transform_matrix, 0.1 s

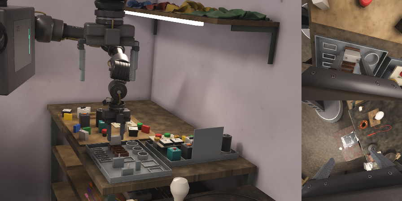R 461 -477 448, 0 0 -100, 97 26 0, 110. L 467 169 57, 0 0 -100, 93 37 0, 45. Camera 514 -1391 628, 6 97 -25, 100 -4 7
right matrix: -0.261 0.965 0.003 0.461 0.965 0.261 -0.001 -0.477 -0.002 0.003 -1.000 0.448; gripper: 0.110
left matrix: -0.372 0.928 0.002 0.467 0.928 0.372 0.001 0.169 0.000 0.002 -1.000 0.057; gripper: 0.045

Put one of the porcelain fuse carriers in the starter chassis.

right matrix: -0.261 0.965 0.003 0.461 0.965 0.261 -0.001 -0.477 -0.001 0.003 -1.000 0.448
left matrix: -0.371 0.928 0.002 0.467 0.928 0.371 0.001 0.169 0.000 0.002 -1.000 0.052; gripper: 0.033
